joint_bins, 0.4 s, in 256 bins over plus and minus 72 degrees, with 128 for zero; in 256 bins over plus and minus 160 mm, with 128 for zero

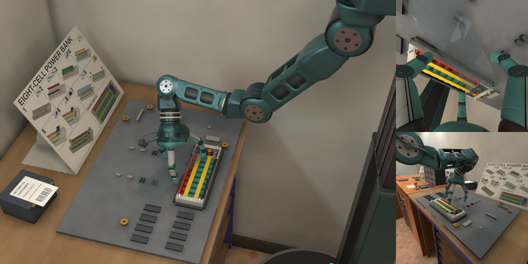R joints 12 29 65 41 -107 93, 489 -21 64, -19 2 -98, -6 -100 -1, 124, tips 0 -71 153, 60 35 153, -61 35 152. Torso joints 833. Base. Camera 271 1108 1267, 11 -72 -68, -99 -14 0

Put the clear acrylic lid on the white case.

128 128 121 127 133 123 214 128 128 128 128 128 128 128 128 128 128 128 128 128
